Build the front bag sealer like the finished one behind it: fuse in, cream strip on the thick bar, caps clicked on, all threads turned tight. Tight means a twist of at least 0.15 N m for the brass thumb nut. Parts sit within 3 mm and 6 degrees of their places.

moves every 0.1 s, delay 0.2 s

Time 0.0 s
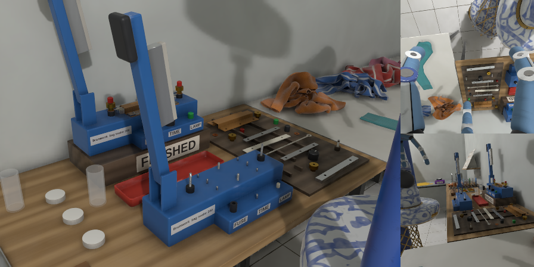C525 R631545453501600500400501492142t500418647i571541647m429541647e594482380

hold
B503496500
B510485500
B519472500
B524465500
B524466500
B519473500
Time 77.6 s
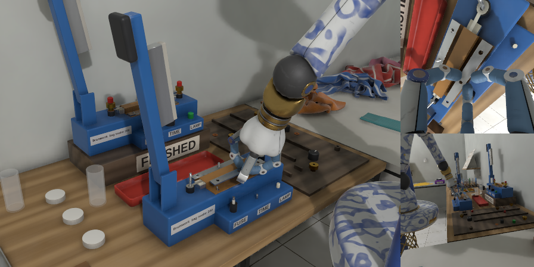C525 R524606438475593528560538429016t500482633i512508631m486508631e593486421

R501505500
R500505499
R500505500
R500505500
hold
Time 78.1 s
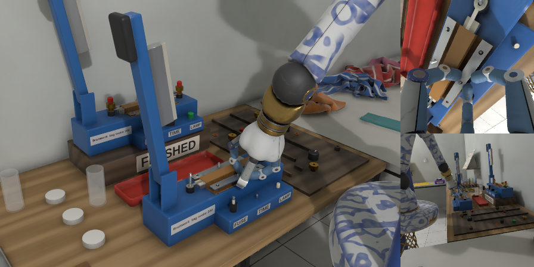C525 R524609438475593528560537429016t500482633i512508631m486508631e590487423

R500499500
hold
hold
hold
hold
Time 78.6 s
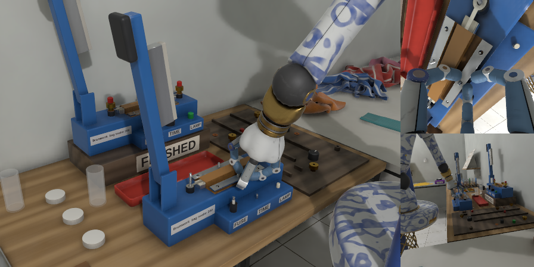C525 R524609438475593528560538429016t500482633i512508631m487508631e590488423

hold
Ri500499499
Rt500501498i502500500m499500500
Rt500497499i505502501m496502501
Rt500496500i507503502m494503502
hold
Ri505502501
Ri504502501m497501500
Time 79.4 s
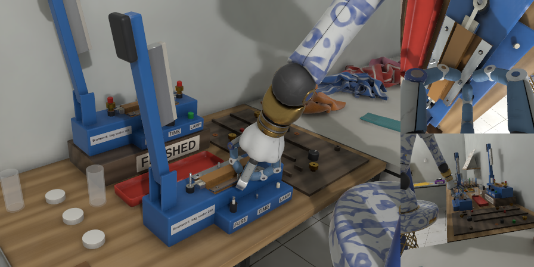C525 R524609438475593528560538429023t500479632i516509632m484510632e590488423

Rt500499500
R500500501
Rm500500501
R500495501m501500500
R499482502
R499472509499503501500i499500500
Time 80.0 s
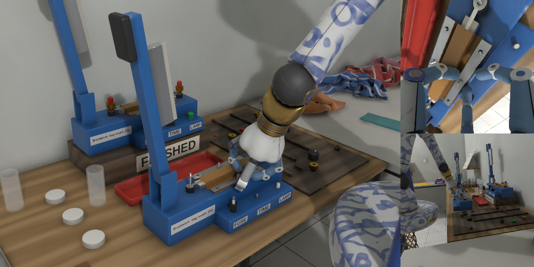C525 R524609438475593528560538429030t500478632i520512632m480511633e590487423

R497470525498510502500i498499500
R495475541497516503500
R493484551496520503500
R493491557495524503500
R493495558494527503500
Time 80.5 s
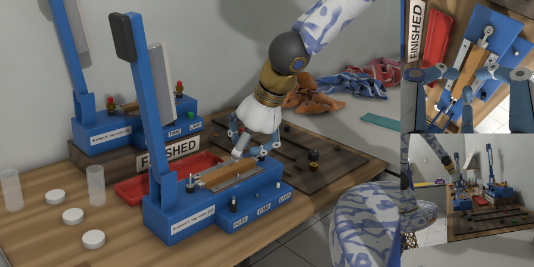C525 R522597449476593528548537421029t500477633i520511633m480512633e598485420

R493495559494530503500
R493494558493531503500
R493494558492531502500
R493495560491531501500
R492499559491530501500
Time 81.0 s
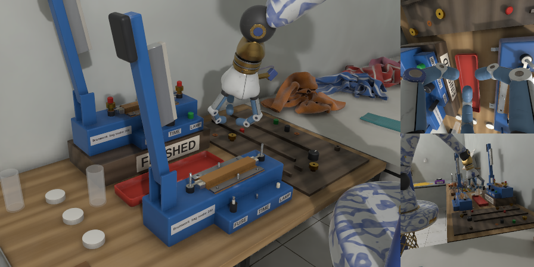C525 R518592481486596526499526403029t500477633i519511633m480511633e593493439

R492504558491529500500
R493514555491527500500
R494529547492525500500
R495540536493521499500
R496545522494517499500
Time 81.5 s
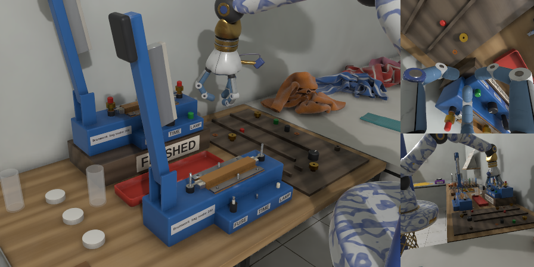C525 R514594512497599511445507416029t500477633i519511633m480511633e580514460

R498543510496512500500
R500533503498506500500
R500521500
R499509500
hold
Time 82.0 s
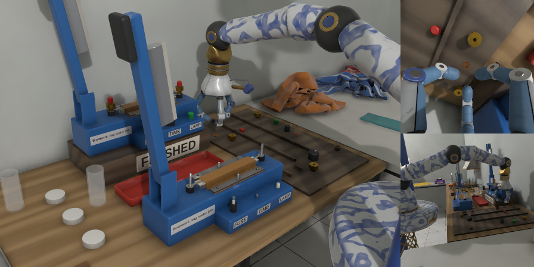C525 R513616523500600499424500435029t500477633i519511633m480511633e571537469

hold
R501508501t500501500i498499500m501499500
R502516502t500501499i498499499m502499499
R501517502t500503499i496498498m504498498
R501513500t500501500i499499500m501500500
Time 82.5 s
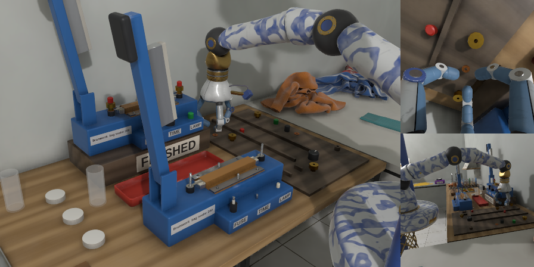C525 R513620523500600500424500435028t500477633i519511633m481511633e570539469

R501507499t500502500i497498499m502498499
R500502500t500501501i501500501m500500501
Rt500501500i499499500m501499500
Rt500500501i502501501m499500501
Rt500502501i498499501m501499501
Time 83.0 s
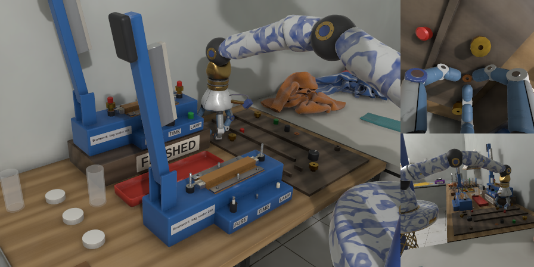C525 R513626523500600500424500435022t500480632i516509632m483510631e570542470

Rt500504501i496498501m503498501
Rt500504500m504498500
Rt500504500i495498500m504498500
Rt500504500i495498500m504498500
Rt500504500i496498500m504498500
Rt500504500i496497500m504498500
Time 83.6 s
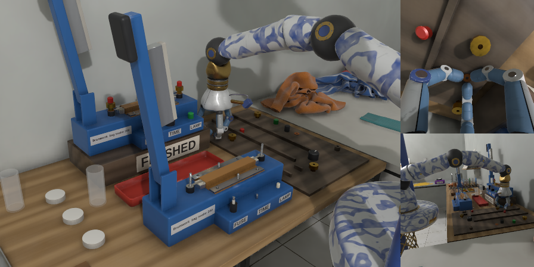C525 R513626523500600500424500435013t500485632i512507633m487508632e570542470

Rt500501499i498499498m502499498
Rt500502497i495497496m505497496
R500501500
hold
Rm505498497
